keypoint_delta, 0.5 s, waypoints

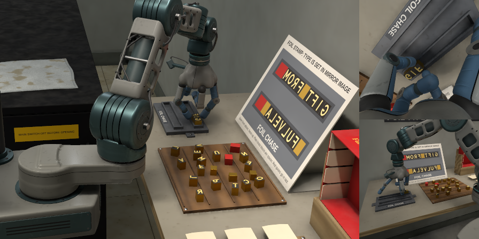R 82 727 1611, 0 100 0, 97 0 22, 25, tips 0 -22 157, 125 0 137, 0 22 157, 24 0 98. Base. Camera 758, 2 42 91, 100 -5 0

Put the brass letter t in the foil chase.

R507473469497500494503500506t500500500i502500498m500500501r500500500
